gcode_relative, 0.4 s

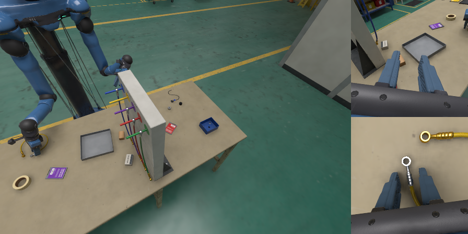R 352 -513 17, -1 -35 -94, -100 3 0, 34. L 492 100 270, 43 -85 -30, -89 -34 -32, 34. Base. Camera 1290 -397 1022, -32 54 -78, 80 60 8

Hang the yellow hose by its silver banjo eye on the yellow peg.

T1 G91 G1 X0.0 Y0.0 Z0.0 A0.0 B0.0 C0.0 S0.0
